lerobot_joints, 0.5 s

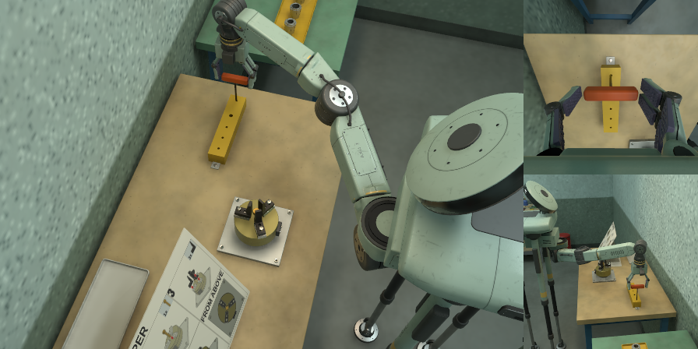R joints 63 106 -86 44 -81 106 71, 727 -425 139, -3 1 -100, -100 -3 3, 92. Torso joints 619. Base. Camera 349 616 1351, 14 -52 -84, -96 -29 1
{"j1.pos": 63.1, "j2.pos": 106.3, "j3.pos": -86.2, "j4.pos": 44.1, "j5.pos": -80.9, "j6.pos": 106.3, "j7.pos": 71.0, "grip.pos": 77, "t1.pos": 618.6, "forward.pos": 0.0, "left.pos": 0.0, "turn_left.pos": 0.0}

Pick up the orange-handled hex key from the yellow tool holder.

{"j1.pos": 65.3, "j2.pos": 104.6, "j3.pos": -86.3, "j4.pos": 48.6, "j5.pos": -81.0, "j6.pos": 104.0, "j7.pos": 73.1, "grip.pos": 77, "t1.pos": 618.6, "forward.pos": -0.1, "left.pos": -0.1, "turn_left.pos": 0.0}
